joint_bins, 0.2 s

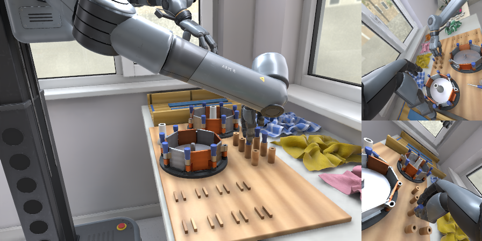R joints 30 57 -45 55 -63 60 86, 563 -325 85, 1 4 -100, 33 94 4, 9, tips 17 33 124, 25 59 124, 6 57 125, -13 40 67. L joints 76 55 -76 105 -106 47 -158, 499 -30 274, 1 -1 -100, -65 76 -1, 96, tips 17 13 122, 29 -106 123, 6 -107 125, -18 -107 121. Torso joints 757. Base. Camera 236 -916 368, 20 92 -34, 97 -23 -4

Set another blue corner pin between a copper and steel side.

128 128 128 128 128 128 128 0 131 143 119 127 120 125 128 121 124 128 128 126 128 128 128 128 128 128 128 255 128 128 128 128 128 128 128 128 128 128 128 128 128 128 128 128
